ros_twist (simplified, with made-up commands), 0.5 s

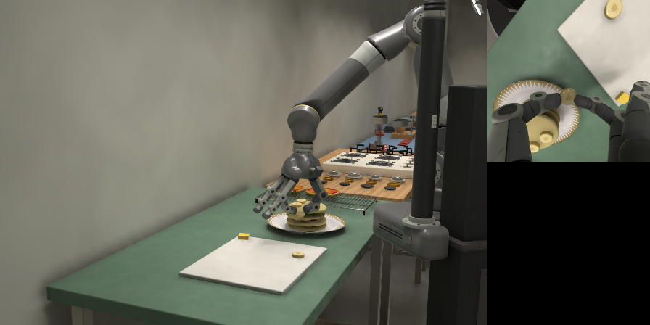R 266 341 86, 0 3 -100, -6 100 3, 20, tips 0 -24 158, 30 118 163, 0 19 160, -30 119 161. Base. Camera -1219 970 510, 94 -29 -17, -29 -96 1

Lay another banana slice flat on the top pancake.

twist: {linear: {x: 0.151, y: -0.132, z: 0.034}, angular: {x: 0.01, y: 0.01, z: 0.02}}
gripper: {position: 0.017}
thumb: {thumb_x: 0.000, thumb_y: 0.000, thumb_z: 0.000}
index: {index_x: 0.000, index_y: 0.000, index_z: 0.000}
middle: {middle_x: 0.000, middle_y: 0.000, middle_z: 0.000}
ring: {ring_x: 0.000, ring_y: 0.000, ring_z: 0.000}
cmd_vel: {linear: {x: 0.000, y: 0.000}, angular: {z: 0.000}}
